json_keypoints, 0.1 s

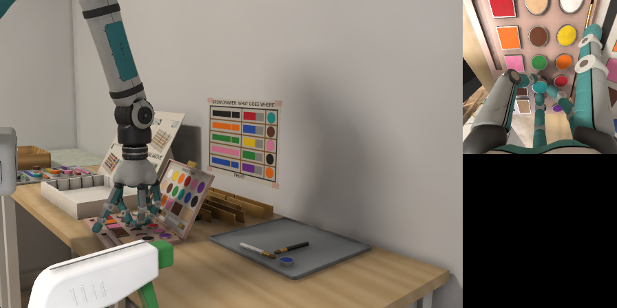R 411 161 37, 0 0 -100, 62 -79 0, 24, tips 0 -20 146, 99 -33 141, 12 16 146, -12 16 146, -98 -32 141. Base. Camera 178 -809 347, 44 88 -15, 90 -44 2
{"arm": {"points": [410.9, 161.3, 157.1, 397.1, 178.6, 37.1, 424.5, 143.8, 37.1], "thumb": [0.0, -20.0, 146.1], "index": [98.8, -32.5, 140.7], "middle": [11.7, 16.3, 146.4], "ring": [-12.2, 16.2, 145.9], "little": [-98.1, -31.6, 141.2]}, "base": [0.0, 0.0, 0.000]}

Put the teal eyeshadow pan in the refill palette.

{"arm": {"points": [411.1, 160.8, 157.0, 401.8, 172.4, 37.1, 419.9, 149.5, 37.0], "thumb": [0.0, -15.5, 144.2], "index": [102.6, -33.5, 137.7], "middle": [9.7, 13.2, 144.1], "ring": [-10.0, 13.3, 144.0], "little": [-102.4, -33.0, 137.9]}}
